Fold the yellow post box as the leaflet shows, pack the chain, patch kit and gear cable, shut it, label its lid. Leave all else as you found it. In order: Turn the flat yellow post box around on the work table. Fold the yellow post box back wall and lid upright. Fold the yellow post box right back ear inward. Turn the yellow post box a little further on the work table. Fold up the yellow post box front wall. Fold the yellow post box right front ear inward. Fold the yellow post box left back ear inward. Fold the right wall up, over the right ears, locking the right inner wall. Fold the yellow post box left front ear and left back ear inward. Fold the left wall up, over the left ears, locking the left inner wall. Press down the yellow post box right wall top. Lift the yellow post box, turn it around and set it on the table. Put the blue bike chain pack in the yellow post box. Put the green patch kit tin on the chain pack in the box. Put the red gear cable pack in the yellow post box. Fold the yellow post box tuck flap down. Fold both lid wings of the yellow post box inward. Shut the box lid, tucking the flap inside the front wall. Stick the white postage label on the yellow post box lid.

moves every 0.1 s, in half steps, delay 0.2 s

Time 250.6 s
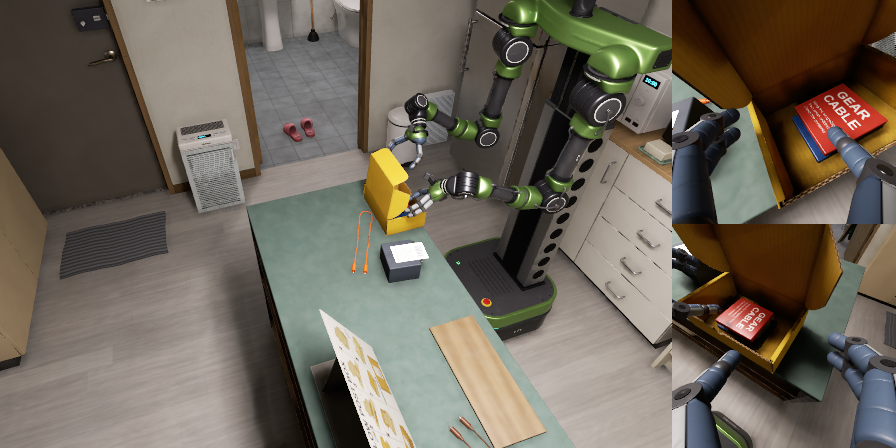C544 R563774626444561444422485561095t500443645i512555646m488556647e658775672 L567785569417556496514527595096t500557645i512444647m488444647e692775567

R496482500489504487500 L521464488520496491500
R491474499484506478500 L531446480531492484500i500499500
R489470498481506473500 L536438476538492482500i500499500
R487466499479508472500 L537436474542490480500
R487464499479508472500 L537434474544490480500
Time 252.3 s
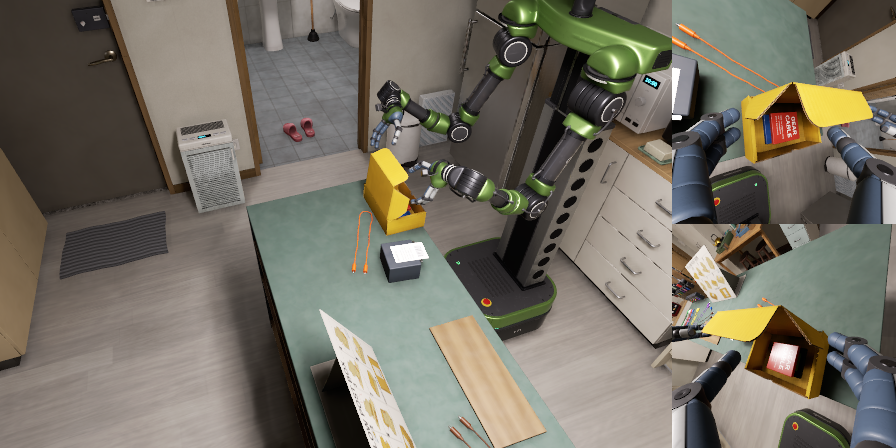C544 R543751619470559425444553564095t500443645i512555646m488556646e626767672 L563751555441571539489445583096t500557645i512444647m488444647e663765551

R504514458502512493500 L466510523523478476500
R517514466504514494500 L482510520524474474500
R524512474507514495500 L491510521524472472500
R525514476507512495500 L492512520523472470500
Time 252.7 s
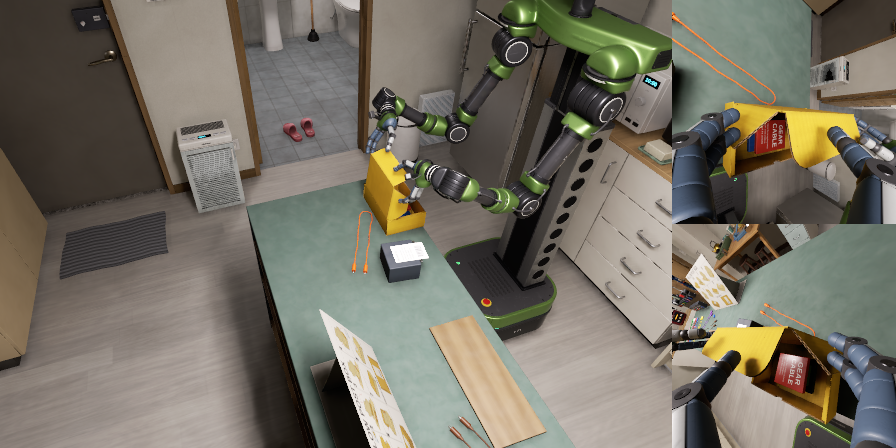C544 R540754611469560426450556566095t500443645i512555646m488556646e627767670 L554752559446572543475437574096t500557645i512444647m488444646e659764552

R523518476508510497500 L490516519523474470500
R521524475507506502500 L485520516522476468500
R515532477506500504500 L481528511519480470500
R511538479505494507500m500498501 L482534509513488472500m500502501
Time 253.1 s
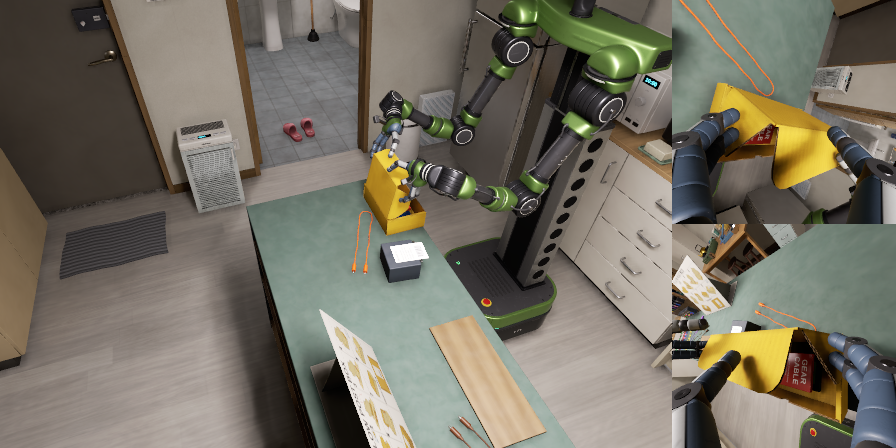C544 R544757606465564431456554572096t500443645i512555646m488557646e632769668 L552755562452575545453435559097t500557645i512444647m488443646e659764553

R508542486503494508500m500497501 L487540511503500480500m500503501
R508540493500494506500t500501501m500496501 L497544514491512488500m500504501
R515536501500492506500m500495501 L513538519484520504500
R521532505501488508500 L527528522479526518500m500505501
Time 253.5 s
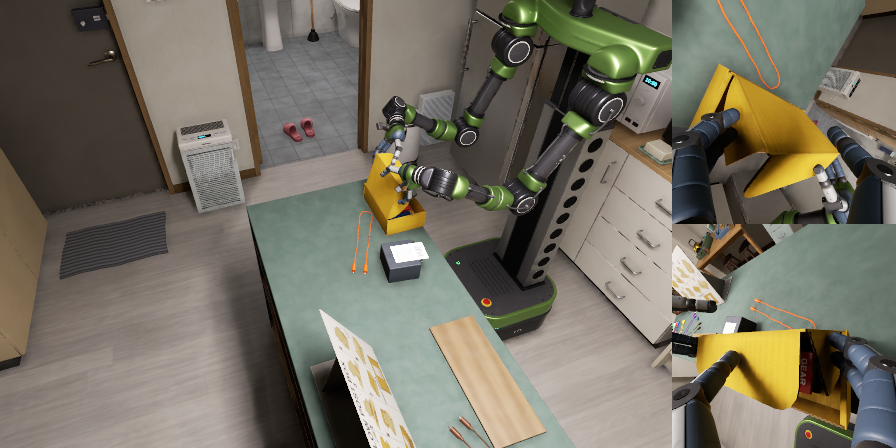C544 R545763604464564432452550572098t500442645i512555646m488559646e635770668 L549761564462579548439440552098t500557645i512444647m488441646e656762554

R528530507502484512500t500502501m500494501 L536522523479524531500m500506501
R530532506506482515500t500503501 L542520521480518537500
R532536507508482516500t500504501m500494501 L541522519482510543500
R531538508509484518500 L540524517484504544500m500505501
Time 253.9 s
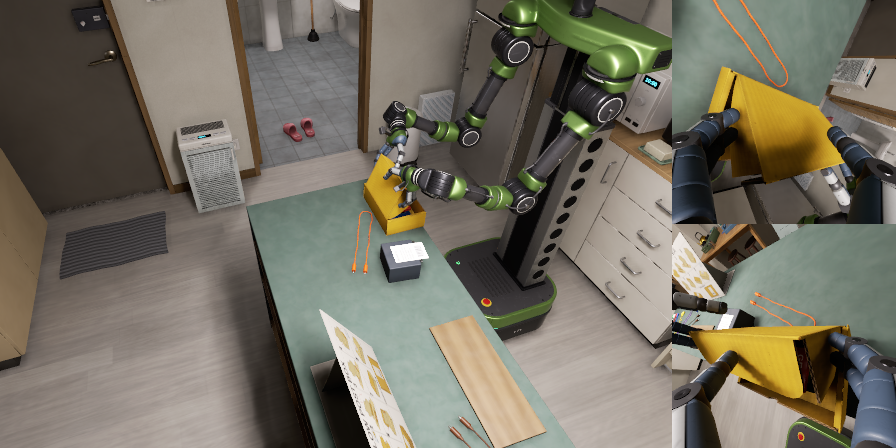C544 R549768605466562429443546568099t500441645i512556646m488557646e639771669 L554767568458580542456441568097t500557645i512444647m488443646e661766556

R528536507511486517500t500505501i500500501m500494501 L537526514486502543500
R524534506510488516500 L532524512489500538500m500506501
R516524503508492510500t500506501i500499501 L522516507493500526500
R506514500504496505500t500504501i500495501m500497501 L512508504497500514500
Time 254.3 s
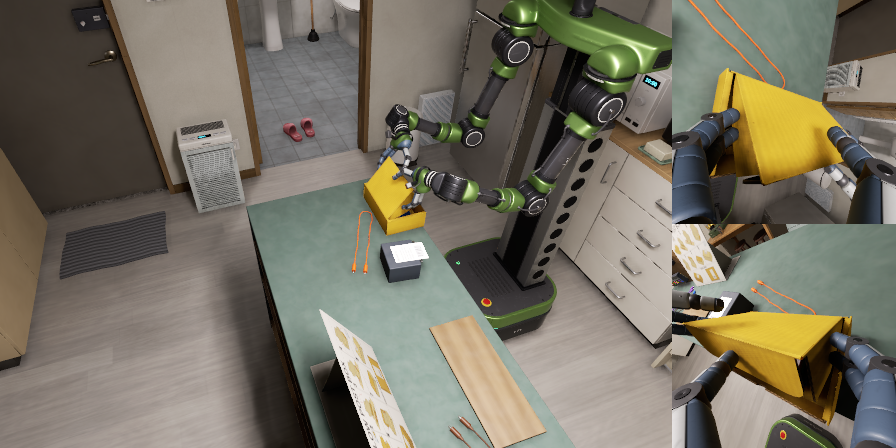C544 R554773606466562429434538564099t500441645i512557646m488556647e643772670 L559770570442573537470439573097t500557645i512444647m488443647e675771561

Rt500507501i500492501m500495501
L503498501
Ri500493501m500496500
hold
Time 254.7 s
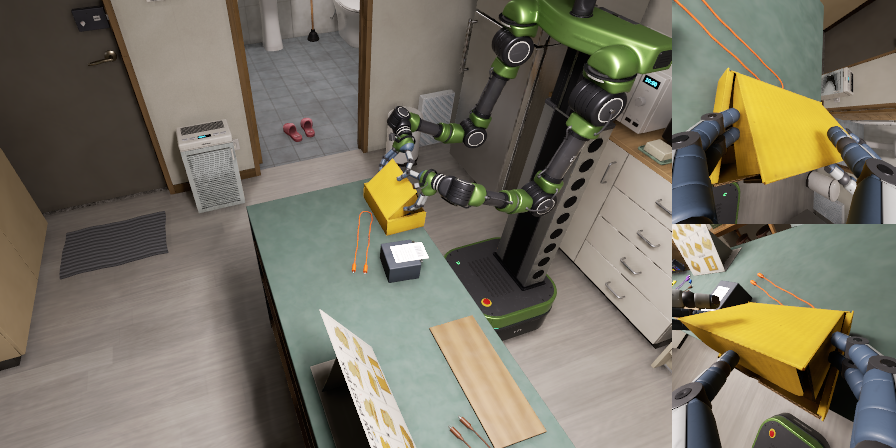C544 R555775607466562429431534563098t500441645i512557647m488556647e643773670 L561772570436569535475439575096t500557645i512444647m488444647e679772562

hold
R504510499503498503500 L506506504495502510500
R504518500505496509500 L512514504488506519500
R507522506512496515500 L515516501479512525500
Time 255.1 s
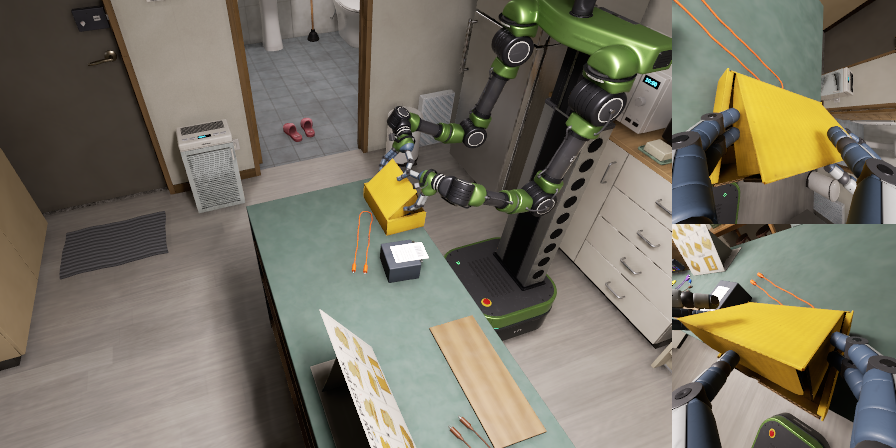C544 R555776607466562429430534563097t500442645i512557647m488555647e643773670 L561772570436568535476439575096t500557645i512444647m488444647e679772562

R507520512516498520500 L514512493472516523500
R508520516520500525500 L513508489468520518500
R506520517522500530500t500506500i500495500m500497500 L512510487465522515500
R507522514523498534500t500504500m500498500 L513512489464524513500m500499500
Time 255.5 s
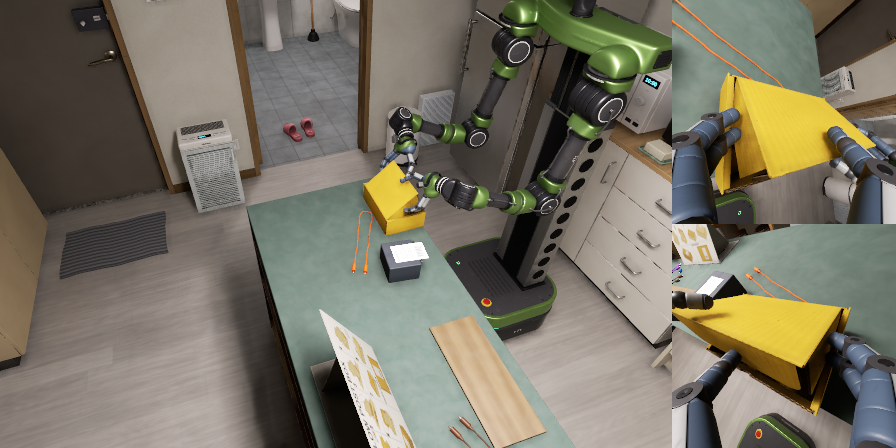C544 R556779609461564434426521564092t500444646i512553647m488553647e646773670 L563774570430564530490449585095t500557645i512444647m488447647e683773563

R508524510524494536500t500498500i500504500m500504500 L514516493464522513500m500497499
R508524505521492535500t500497500i500505500 L515518494462520512500m500496499
R508520504517494530500 L512516498467516510500t500498501
Ri500502499 L508510499479510506500
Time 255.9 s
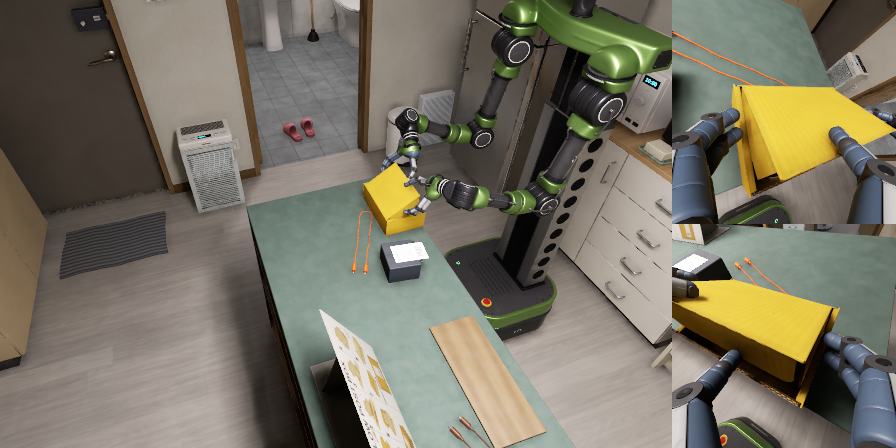C544 R557783611450563441422497563094t500443646i512554647m488554647e652774670 L565777568428565526505468595097t500559645i512444647m488446647e683773563

Lt500497501
hold
Rt500502500
R502498499500500500500 L502498499500500500500t500496500
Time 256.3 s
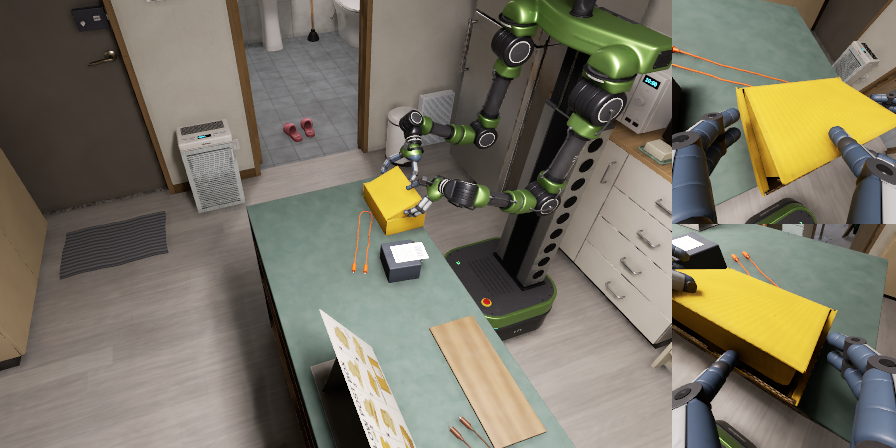C544 R558785611446561443422489562098t500441645i512555646m488556647e655774671 L566778568428565523510477597098t500559645i512444647m488444646e683773563

Rt500503500
hold
Rt500503500
Rt500504501 Lt500498501
R503498503 L503502501494502502500
R510496509502500506500 L503512501479504506500
R515492518503502508500 L505522502465506509500t500499500
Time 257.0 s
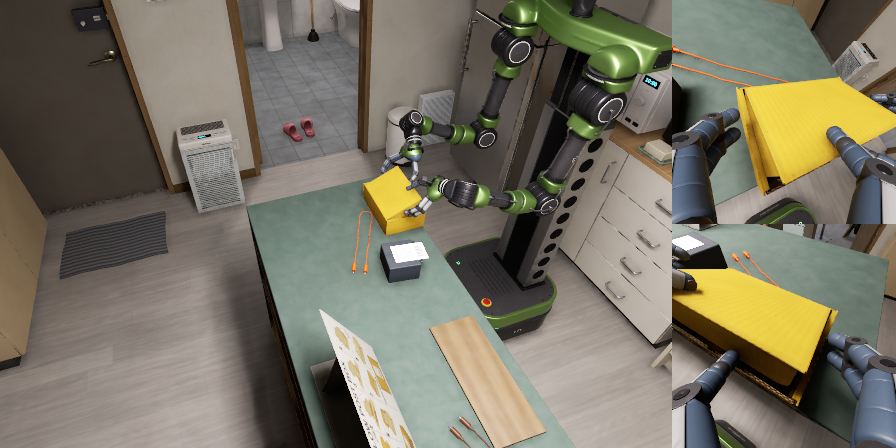C544 R558785611446561443422489561096t500442645i512556646m488556647e655774671 L566778568427565523510477597095t500556646i512444647m488444646e683773563

R518486525 L505524502457508511500
R518478532 L505520502460506513500
R518474536t500499500 L504518505464504511500
R516472537 L504516505468502512500t500499500
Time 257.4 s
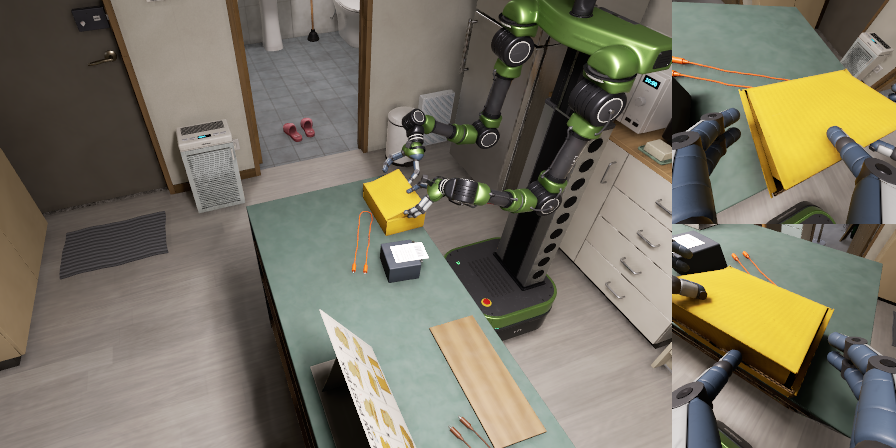C544 R560783614444560444423485562094t500445646i512556646m488556647e658775672 L566781568425564514514495599096t500557646i512444647m488444646e685774564

R512470538 L504514505470502511500
R508470538 L503514503473502512500
R504470539 L501514504474500512500
R504474533 L501512502478500510500
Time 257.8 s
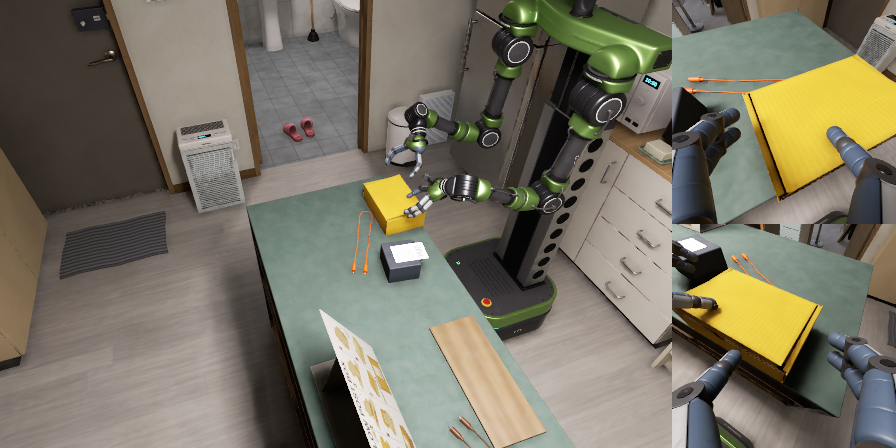C544 R562779620443560444423485562095t500444646i512556646m488556647e659775672 L567784568421561503515515598096t500557645i512444647m488444646e689774566

R502482523 L501506502485500506500
hold
Lt500500501
L501506497
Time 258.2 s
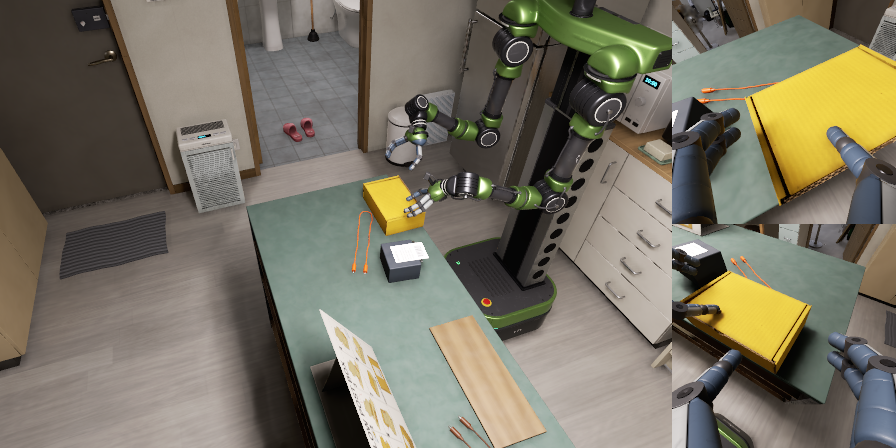C544 R563775626443560444423485562095t500444646i512556646m488556647e658775672 L567785569417556497514526595095t500556645i512444647m488444646e691775567

hold
Lt500501500
hold
hold
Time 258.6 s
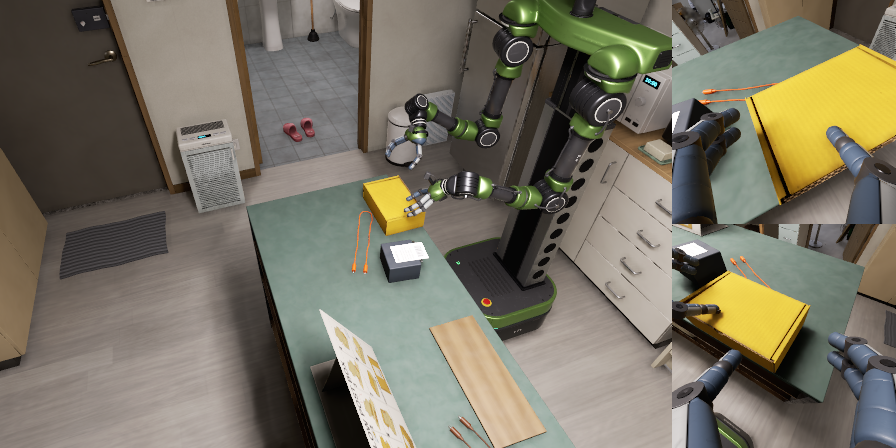C544 R562775626443560444423485562095t500444646i512556646m488556647e658775672 L567785569417556497514526596095t500557646i512444647m488444646e691775567

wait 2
R502480499t500505499i500494500m500495499 L500484500t500495500i500506500m500507500
R502458499502502499500t500511499i500488500m500489499 L497460497492500501500t500489500i500512500m500513500
R506440498505512490500t500511500i500487500m500489500 L477434485479508508500i500512500m500513500
R511436496509524478500t500513500i500488500m500487500 L458426473465516515500t500489500i500512500m500513500
R517450494513538465500t500513500i500488500m500487500 L441434460452524520500t500489500i500512500m500512500
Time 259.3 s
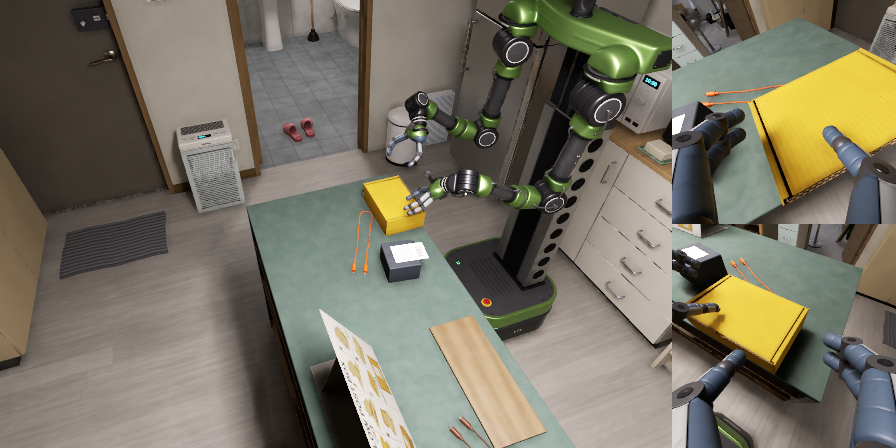C544 R562769626443562446424486563076t500453645i512546646m488547646e656775672 L565780568417555496515530594077t500548646i512454647m488455646e689774567

R521468492515546458500t500512500i500488500m500488500 L430450455444528521500t500489500i500512500m500512500
R523480492513550455500t500512500i500488500m500488500 L431462453440532522500t500488500i500512500m500512500
R523484494511552455500t500512500i500488500m500488500 L437470455437534521500t500488500i500506500m500505500
R521484494508552457500t500503500i500498500m500498500 L449476461437536519500t500494500i500505500m500505500
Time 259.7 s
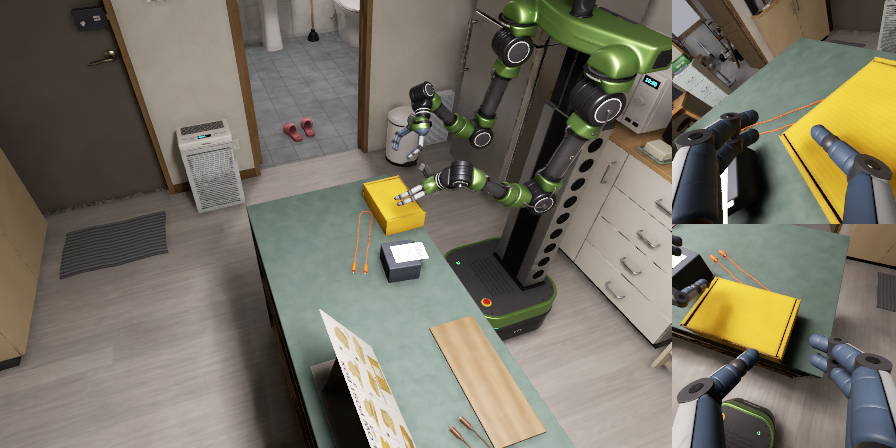C544 R565763625448578465439496579048t500467645i512532647m488533647e649774670 L554770561410543494523559577050t500535646i512468647m488469646e677772564

R521486494504550460500t500511497i500491498m500491498 L460480466438536517500t500498499i500502500m500501500
R518488496502542465500t500501500i500499500m500498500 L475488473439538514500t500494498i500507499m500506499
R514490497501532474500t500510497i500492498m500491498 L485492478440540509500t500498500i500503500m500502500
R510494498500520483500t500499501i500499501m500499501 L496498482441540507500t500494499i500504499m500504499
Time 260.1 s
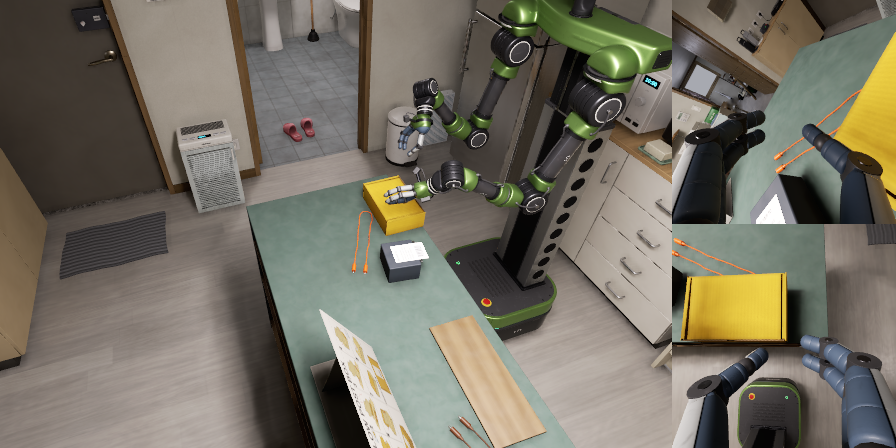C544 R569761624461590481465504594030t500477644i512524646m488524646e644773667 L546766554405532500529585544038t500528645i512473647m488473646e670770562

Rt500506499i500495499m500496499 L499498485443538506500t500501500i500499500m500500501
Rt500496502i500501501m500501501 L500500489451532505500t500502500i500499500
Rm500501501 L502500493463524503500
L502500495477514502500
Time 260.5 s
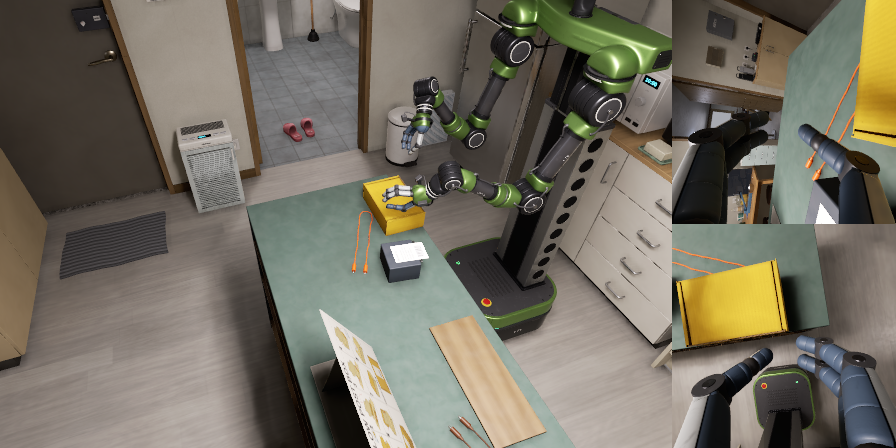C544 R570761624466593485474506596025t500479645i512521646m488522646e642772666 L545766552406530513531595503035t500526645i512475646m488475647e668769561

hold
L502498499
hold
hold
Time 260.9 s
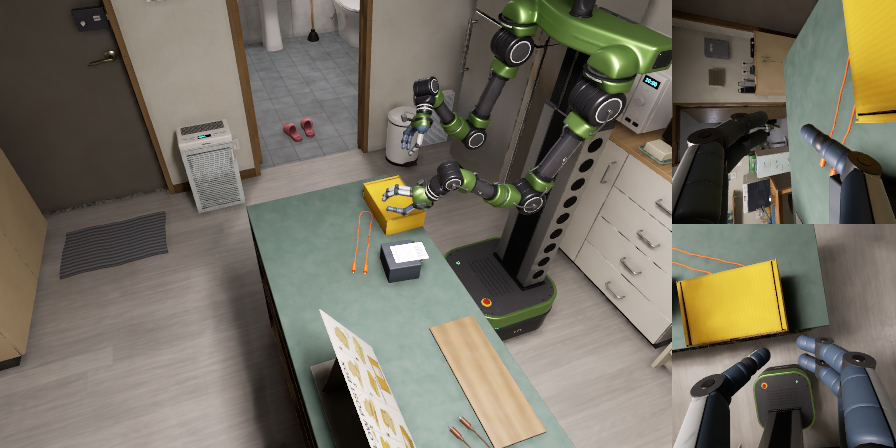C544 R570761624466593485474506596029t500476646i512522646m488523647e642772666 L545766551406531515531595495036t500527645i512474646m488474647e668769561

B498499504
B490495516
B480489533
B471483549
B465479560
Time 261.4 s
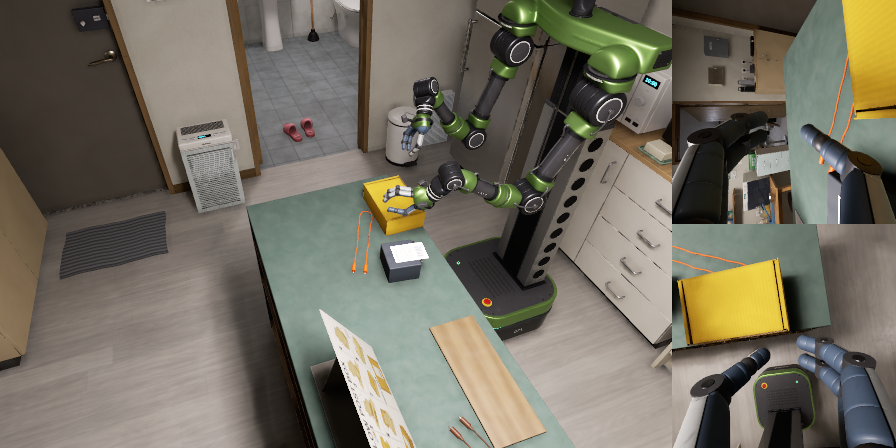C544 R571761622467593484471506595029t500476646i512522646m488523647e643772667 L548767548406531512531595496036t500527645i512474646m488474647e674769563

B461477566
B461477567
B463478563
B469482554
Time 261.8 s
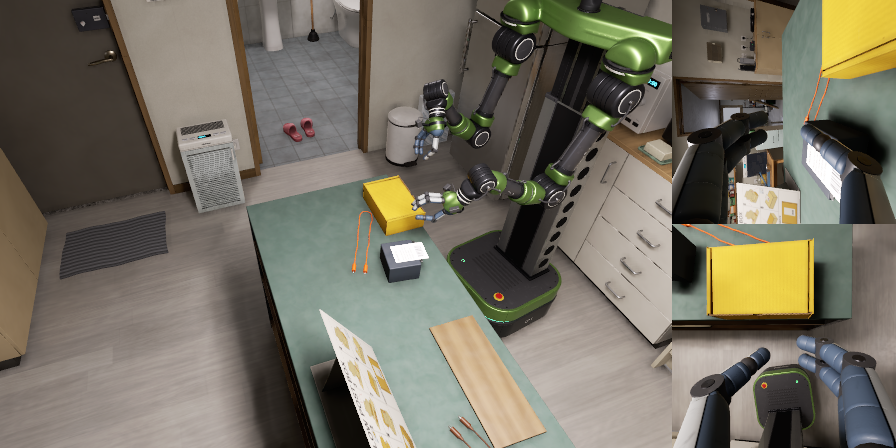C544 R586760613470593478454506589029t500476646i512522646m488523647e648772670 L577766537405531495531595502036t500527645i512474646m488474647e698769574

B477487540
B487493523
hold
hold
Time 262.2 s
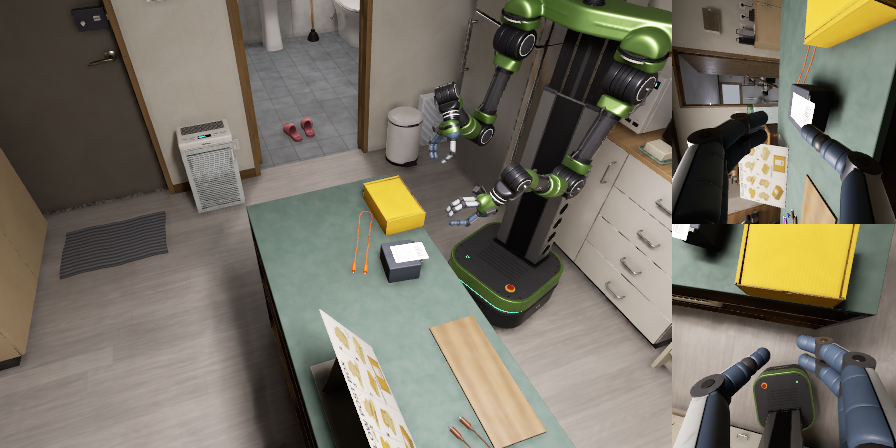C544 R598760608473593474442506581029t500476646i512522646m488523647e651772672 L600766531407531481530595506036t500527645i512474646m488474647e712769583

hold
hold
hold
hold
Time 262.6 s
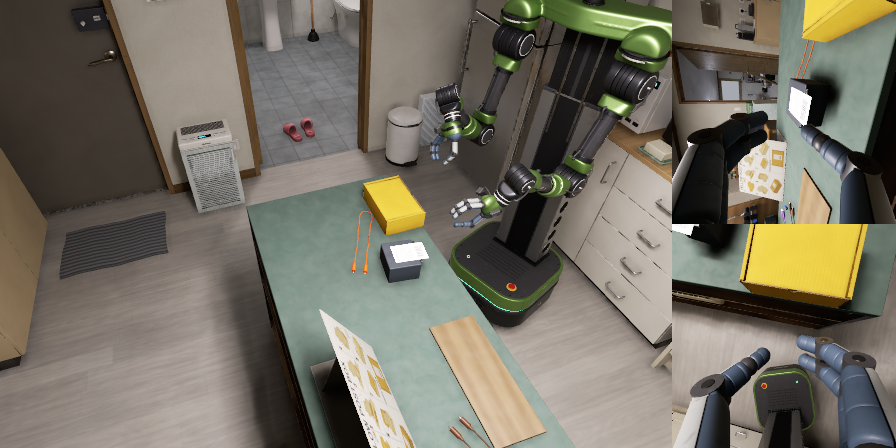C544 R598761606474593474442506581029t500476646i512522646m488523647e651772672 L600767529407531481530595506036t500527645i512474646m488474647e712769582

hold
hold
hold
hold
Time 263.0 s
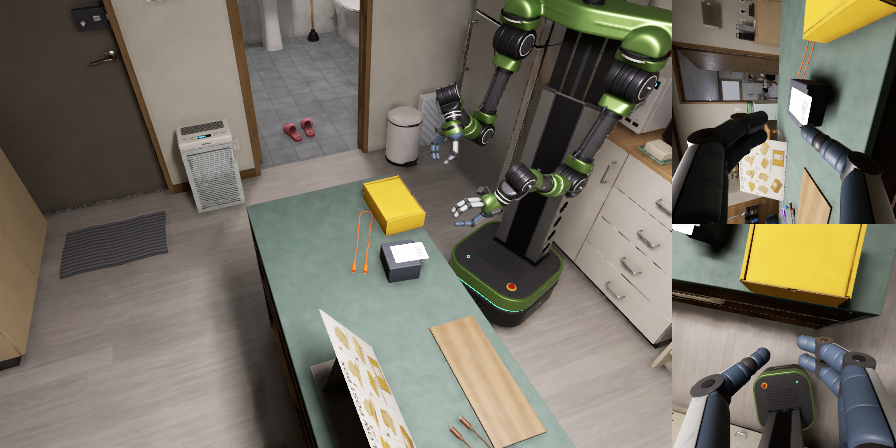C544 R598761607474593474442506581029t500476646i512522646m488523647e651772672 L601766530407531480530595506036t500527645i512474646m488474647e713769583

hold
hold
L490506491
L476516481
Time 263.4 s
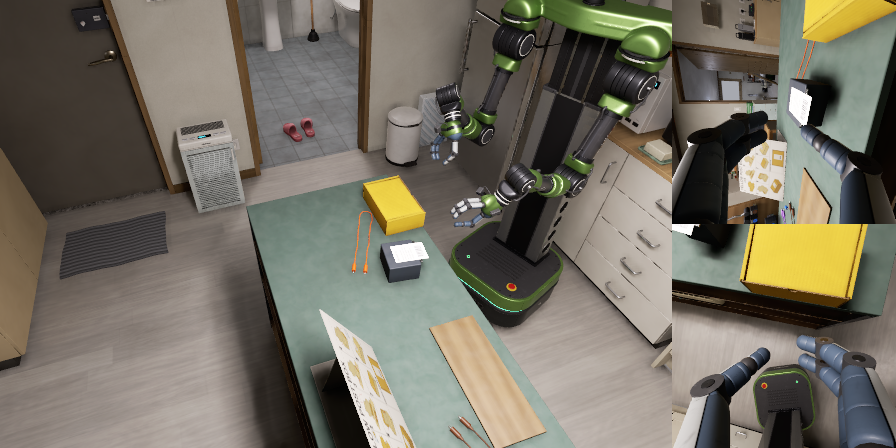C544 R598761607474593474442506581029t500476646i512522646m488523647e651772672 L601766530407531481530595506036t500527645i512474646m488474647e713769583

L459526468
L449532461
L452532462
L460526468
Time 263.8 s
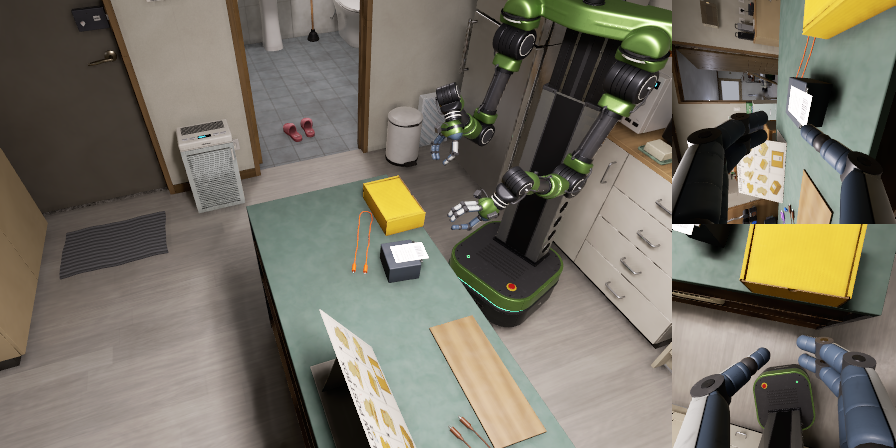C544 R598761607474593474442506581029t500476646i512522646m488523647e651772672 L596769526407531481530595506036t500527645i512474646m488474647e708767580

L477516479
L490506491500500500500
L499500498
hold
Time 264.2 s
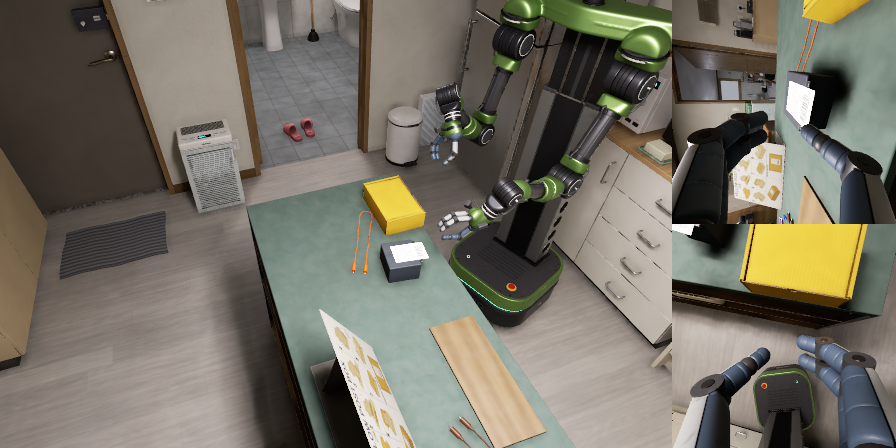C544 R598761607474593474442506581029t500476646i512522646m488523647e651772672 L589774521407531481530595506036t500527645i512474646m488474647e704765577

hold
L493522498498502511500
L486546497495502521500
L482568496494502530500
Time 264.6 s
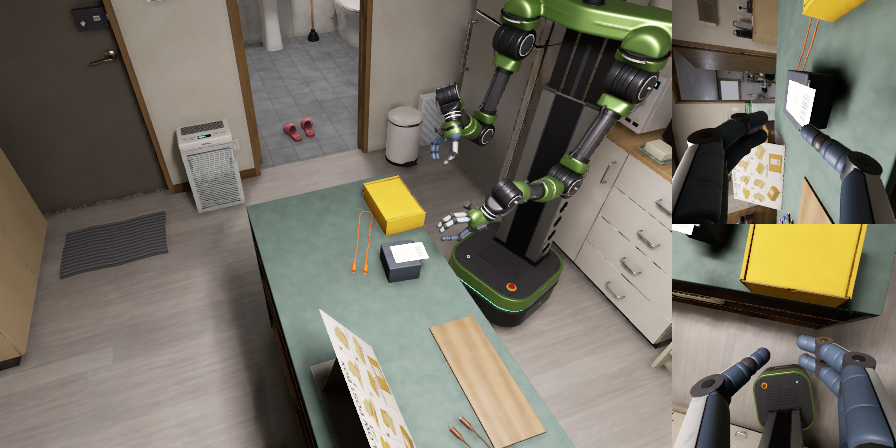C544 R598761607474593474442506581029t500476646i512522646m488523647e651772672 L588774521406530481529596506036t500527645i512474646m488474647e705765577

L479572495493502534500
L475566494493502534500
L469554492494502530500
L466536493497500520500
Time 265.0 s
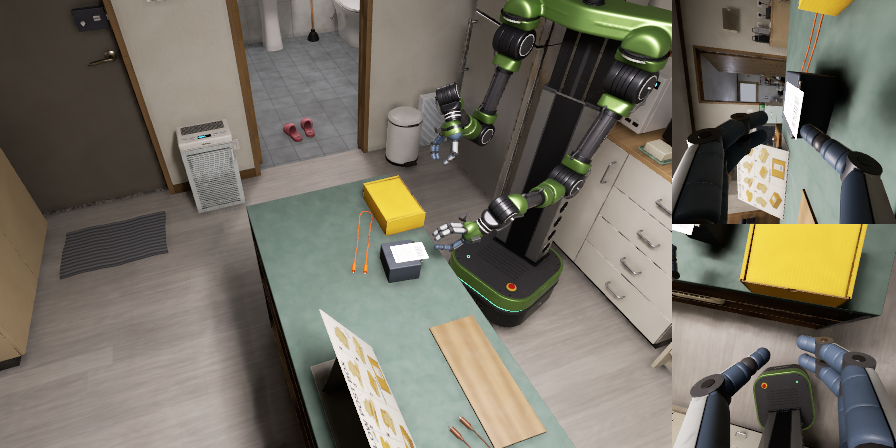C544 R598761607474593474442506581029t500476646i512522646m488523647e651772672 L584787519402509482509600502036t500527645i512474646m488475647e708767579

L464520494498500511500
L462508495498500507500
L464502496
L475500496499500503500
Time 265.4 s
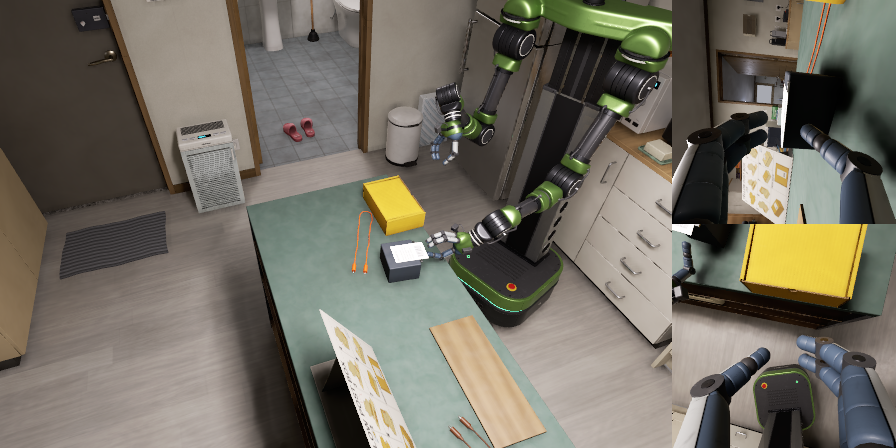C544 R598761607474593474442506581029t500476646i512522646m488523647e651772672 L577791518402501482501600500036t500527645i512474646m488475647e704765577

hold
hold
hold
hold
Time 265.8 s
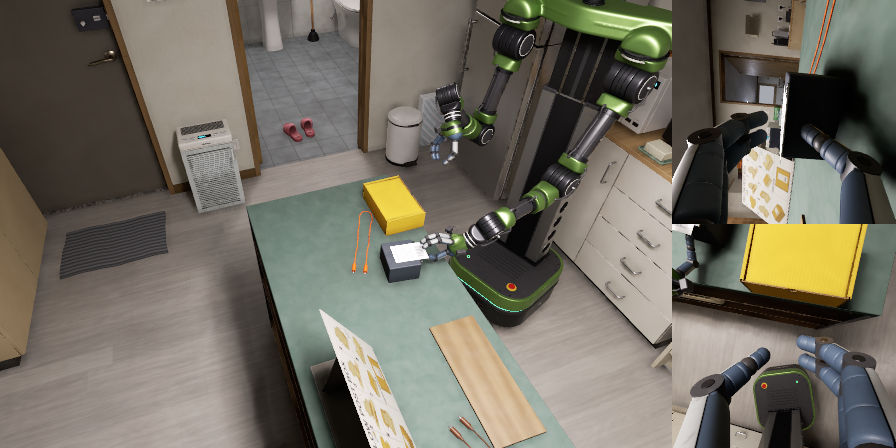C544 R598761607474593474442506581029t500476646i512522646m488523647e651772672 L574791518402500482500600500036t500527645i512474646m488475647e701763575

Lt500496500i500504500m500506499
hold
Lt500496500i500504500
Lt500496500i500504500m500505500
Lt500496500i500504500
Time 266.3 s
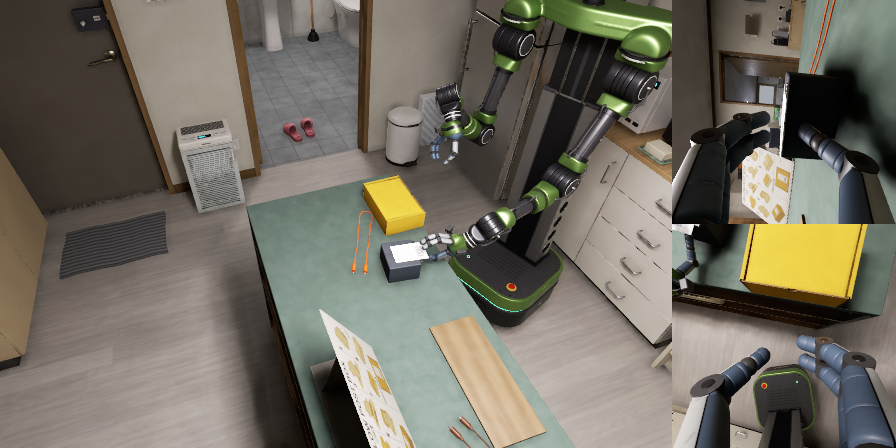C544 R598761607474593474442506581029t500476646i512522646m488523647e651772672 L574791518402500482500600500028t500523645i512478646m488480646e701763575

Lt500496500i500504500m500504500
Lt500496500i500504500m500504500
Lt500496500i500504500m500504500
Lt500496500i500504500m500504500
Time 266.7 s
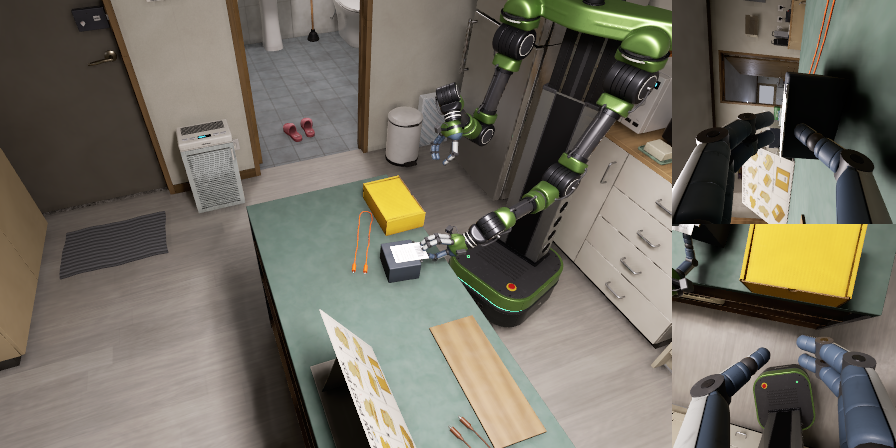C544 R598761607474593474442506581029t500476646i512522646m488523647e651772672 L574791518402500482500600500018t500518645i512483646m488485646e701763575

Lt500496500i500504500m500504500
Lt500496500i500504500m500504500
Lt500496500i500504500m500504500
Lt500496500i500504500m500505500
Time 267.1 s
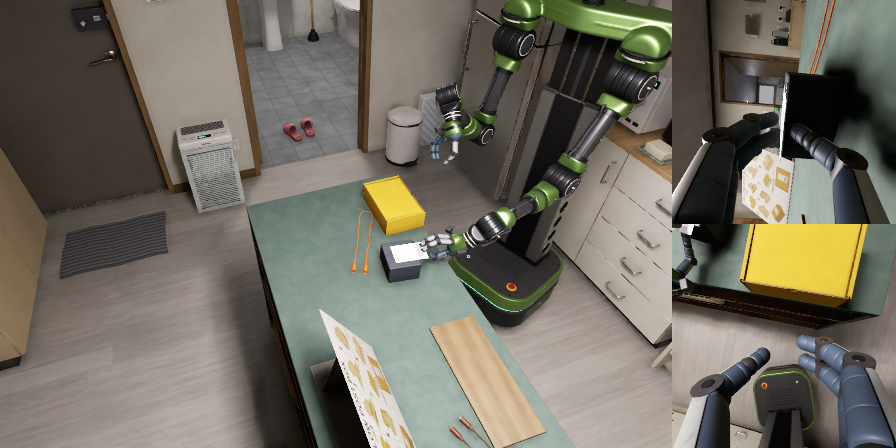C544 R598761607474593474442506581029t500476646i512522646m488523647e651772672 L574791518402500482500600500009t500514645i512487646m488489646e701763575

Lt500496500i500504500m500505500
Lt500496500i500504500m500505500
Lt500496500i500504500m500499500
Lt500496500i500505500
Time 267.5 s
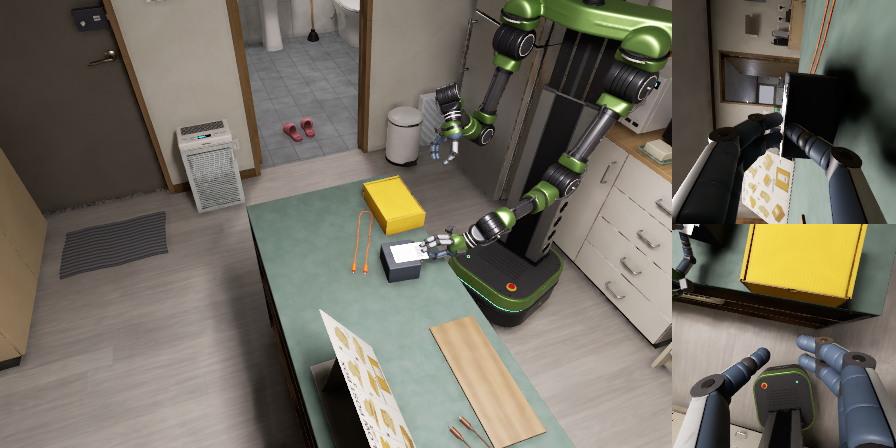C544 R598761607474593474442506581029t500476646i512522646m488523647e651772672 L574791518402500482500600500000t500509645i512492646m488493647e701763575

Lt500499499i500501499m500504498
Lt500496498i500504498m500507498
Lt500496497
Lt500495497i500504498
Lt500495498
R499498503 L503496501
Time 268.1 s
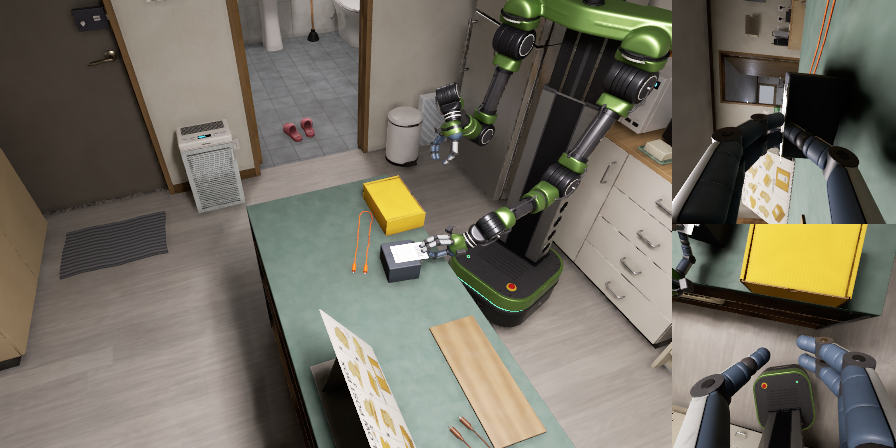C544 R598761607474593474442506581029t500476646i512522646m488523647e651772672 L574791518402500482500600500000t500508644i512493646m488493647e701763575

R481500511502504499500 L503480501
R457500522503508497500 L504460500
R425502538500516496500 L511436502499500498500
R400504552500524496500 L525420506500500496500i500503499m500505498
R382504563500528496500 L543408514502500493500
